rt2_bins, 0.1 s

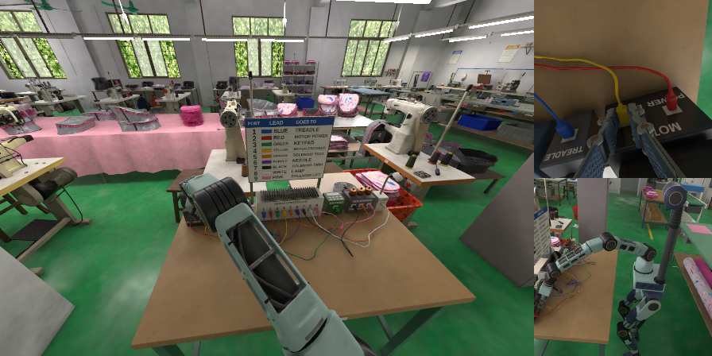R 681 358 77, 35 1 -94, -1 100 1, 19. Base. Head -6 32. Camera 9 126 722, 84 -9 -53, -10 -99 0

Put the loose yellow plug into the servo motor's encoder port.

0 128 128 128 128 128 128 196 128 128 128 128 128
